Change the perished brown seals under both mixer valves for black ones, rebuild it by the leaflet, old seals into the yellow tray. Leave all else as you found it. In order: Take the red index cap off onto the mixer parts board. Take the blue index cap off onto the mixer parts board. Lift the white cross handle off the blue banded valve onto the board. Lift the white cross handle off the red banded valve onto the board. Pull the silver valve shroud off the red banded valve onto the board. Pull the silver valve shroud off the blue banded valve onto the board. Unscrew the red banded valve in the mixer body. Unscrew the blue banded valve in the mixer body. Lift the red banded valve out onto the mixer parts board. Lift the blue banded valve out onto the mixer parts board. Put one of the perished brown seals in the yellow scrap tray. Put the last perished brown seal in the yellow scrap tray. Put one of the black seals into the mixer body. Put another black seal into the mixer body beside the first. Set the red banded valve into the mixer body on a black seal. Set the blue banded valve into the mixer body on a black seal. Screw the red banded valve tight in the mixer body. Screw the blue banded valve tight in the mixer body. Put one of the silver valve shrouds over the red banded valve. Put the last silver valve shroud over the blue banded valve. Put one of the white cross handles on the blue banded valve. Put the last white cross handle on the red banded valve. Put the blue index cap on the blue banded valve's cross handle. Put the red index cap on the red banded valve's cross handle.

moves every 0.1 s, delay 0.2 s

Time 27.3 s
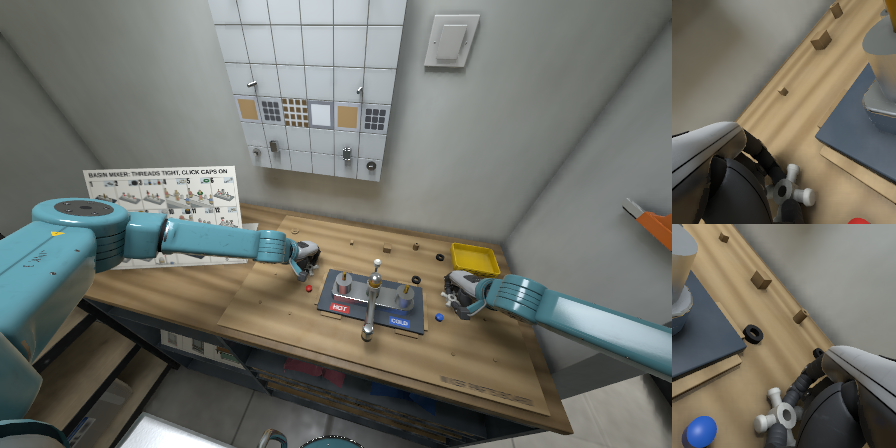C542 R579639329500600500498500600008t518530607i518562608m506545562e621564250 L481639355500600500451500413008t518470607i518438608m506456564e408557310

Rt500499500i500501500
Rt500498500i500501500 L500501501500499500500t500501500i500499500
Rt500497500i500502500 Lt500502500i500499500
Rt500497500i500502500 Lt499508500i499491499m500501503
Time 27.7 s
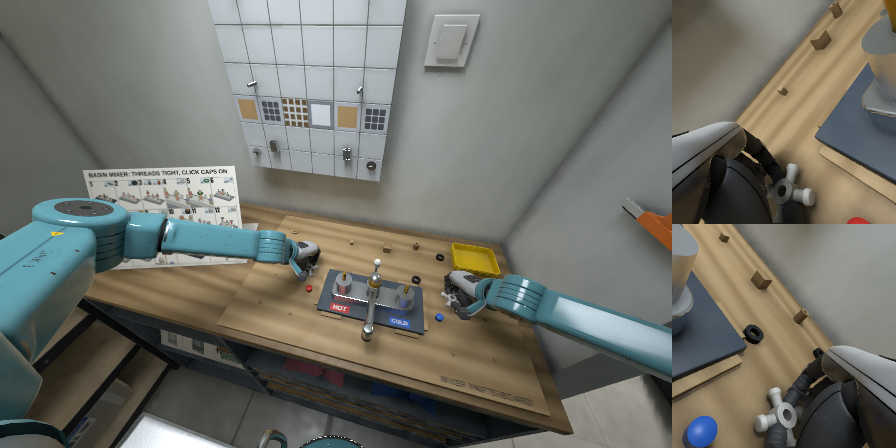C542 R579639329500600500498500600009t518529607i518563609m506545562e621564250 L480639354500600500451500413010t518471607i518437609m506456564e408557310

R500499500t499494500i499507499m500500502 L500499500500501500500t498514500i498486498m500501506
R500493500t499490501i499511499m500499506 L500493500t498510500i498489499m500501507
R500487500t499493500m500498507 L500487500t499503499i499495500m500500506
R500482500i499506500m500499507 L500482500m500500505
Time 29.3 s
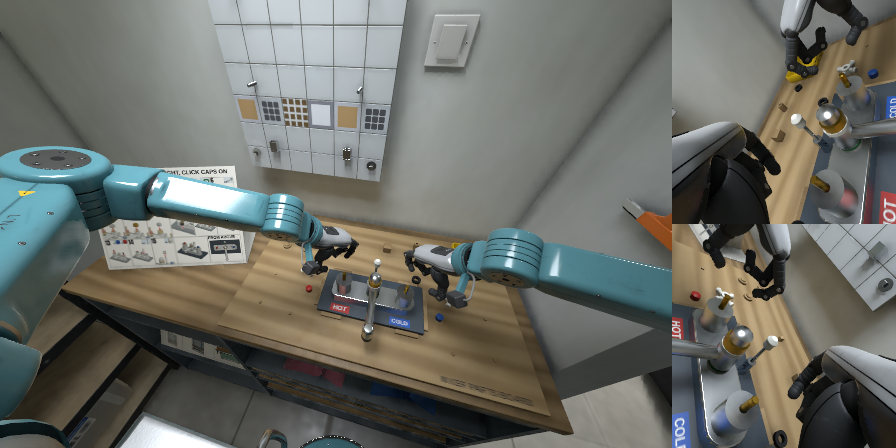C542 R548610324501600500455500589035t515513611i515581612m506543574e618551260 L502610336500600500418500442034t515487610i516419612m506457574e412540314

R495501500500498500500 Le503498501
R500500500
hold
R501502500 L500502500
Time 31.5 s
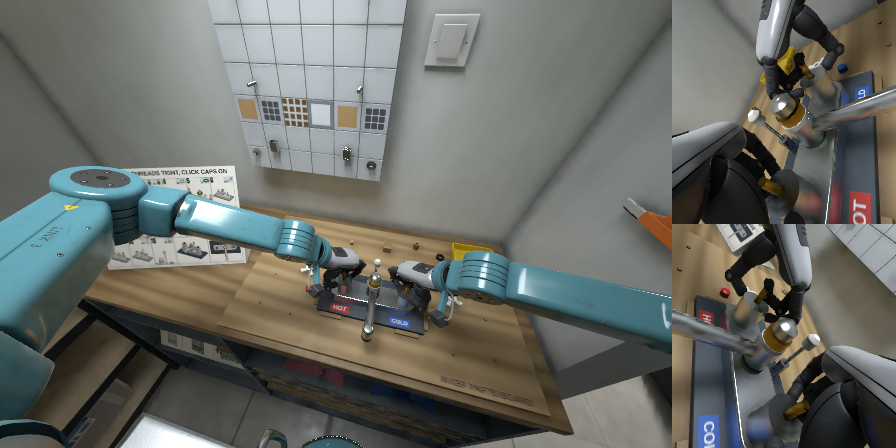C542 R543623323500600500448500586024t516520606i517574608m506543574e614557262 L506623333500600500414500449023t516480607i516427608m506457574e418547315

Rt500503499i501495498m500500497 Lt500496499i501504498m500500497
Lt500497499i500503498
Rt500505499i501494499m500500497 L500500499t500497499i500503499m500500497
R500500500i501494499m500500497 Lm500500497
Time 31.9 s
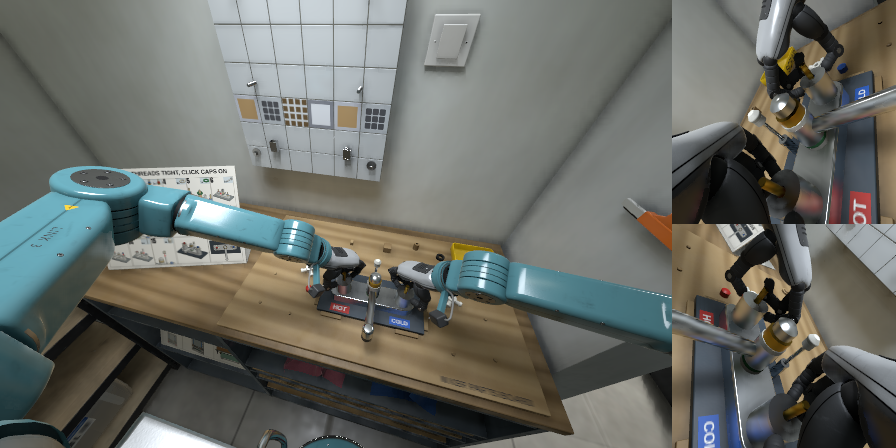C542 R543623323500600500448500586023t516520606i517573608m506544573e614557262 L506623333500600500414500449023t516480607i517428607m506457573e418547315

Rm500500497 Lt501495499i501505499m500500497
Rm500500497 Lt501495499i501506499m500500497
Rm500500497 Lt501494499i501508498m500500497
Re499514495 Lt500493499m500500497
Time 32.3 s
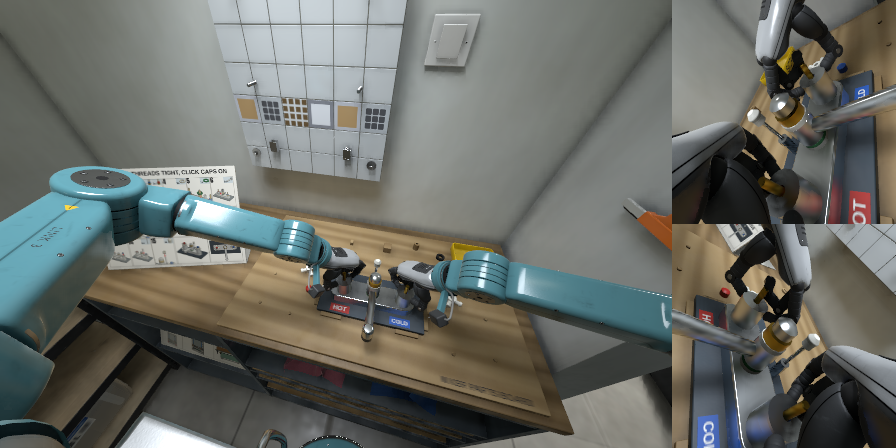C542 R543623323500600500448500586022t516521606i517572608m506544570e614557262 L506623333500600500414500449022t516479606i517428607m506456570e418548315

R499500500m500500497e498528489 Li501508498m500500497
Re495534486 Lt500492498m500500497
Rt501506498i501493498m500500497e493535486
Rt501507498m500500497e490535486 Lm500500497
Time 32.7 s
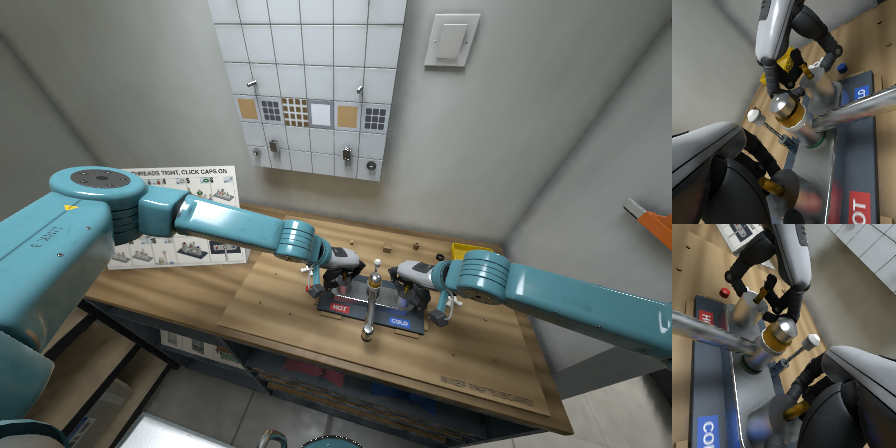C542 R543623323500600500449500586022t516521607i517572608m506544567e614563260 L506623333500600500414500449021t517479607i517429608m506456567e417547315

Re487535486
Rm500501498e484534486 L500500500500500500500
Re480534486 Lm500499498
Re477534487
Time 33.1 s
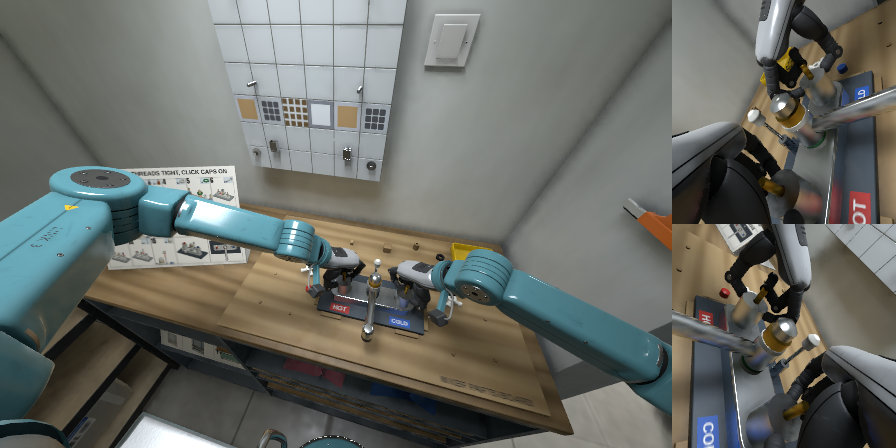C542 R543623324500600500448500586022t516521606i517572608m506544564e610578254 L506623333500600500414500449021t517479607i517429608m506456564e417548315

Re473533487 Lt500495498i501506498
Re469531488
Re465529489
Re462527490 Lt500495499
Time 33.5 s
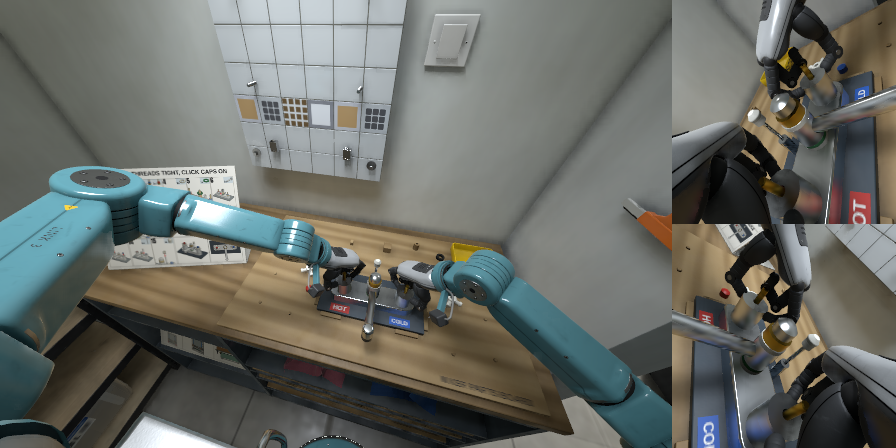C542 R543623324499600500448500586022t517521606i517572608m506545563e600592249 L506623333500600500414500449022t517479607i517429608m506455563e417547315

Re459524491
Re455521492
Re453517494
Re451513496
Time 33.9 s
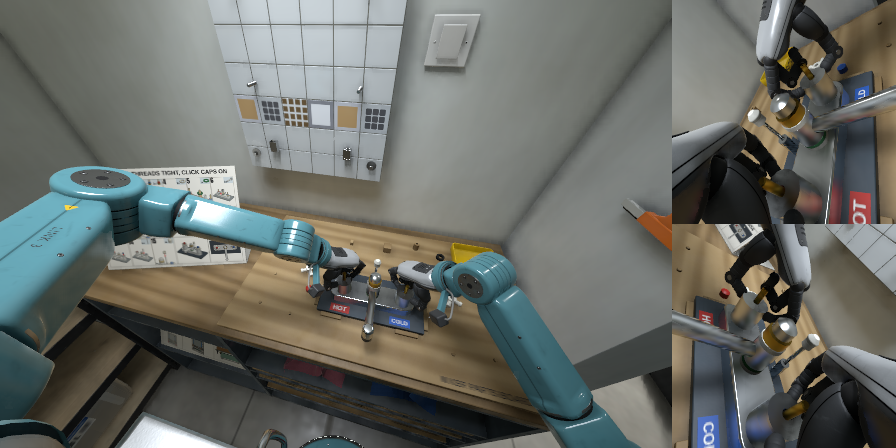C542 R543623324499600500448500586022t517521606i517572608m506545563e585603244 L506623333500600500414500449022t517479607i517429608m506455563e417548315

R500500500e457508497
Re475503499
hold
Rt501506499
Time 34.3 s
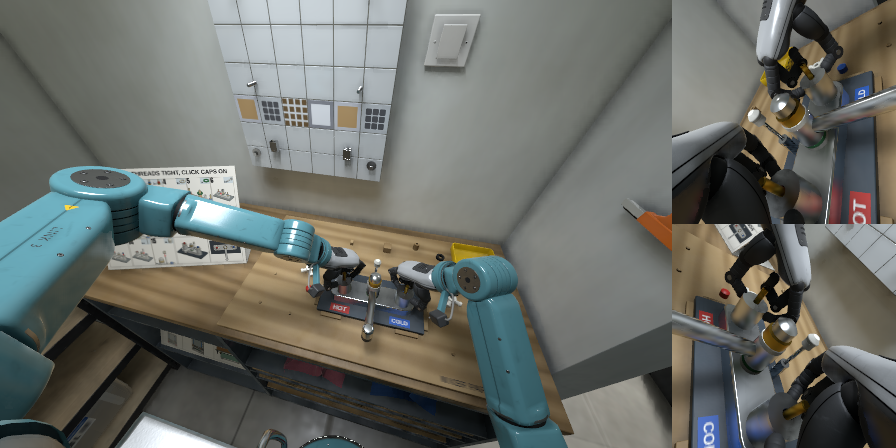C542 R543623323499600500448500586022t517522606i517572608m506545563e566609242 L506623333500600500414500449022t517479607i517429608m506455563e418547315

Rt500504499i500495498
hold
R499494500e505499502 L500495499
R499486500e512496507 L500486499
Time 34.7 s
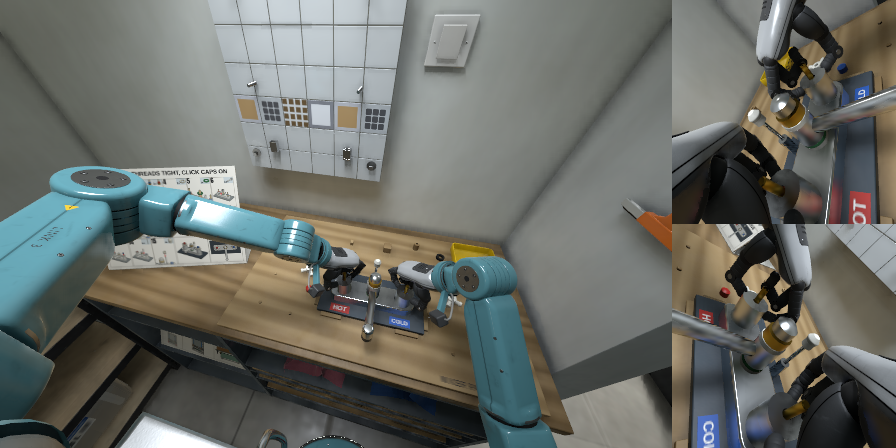C542 R543623324500600500448500586022t517521606i517572608m506545563e564609242 L506623333500600500414500449022t517479607i517429608m506455563e418547315

R500479499e517494510 L500479500
R500476499t501503499i501496499e518492513 L500476500i501505498
R500476500t501502499e518490514 L500475500t500497499i501504499m500500501e498482500
R500475500m500500501e518489515 L500475500m500500502e498481500
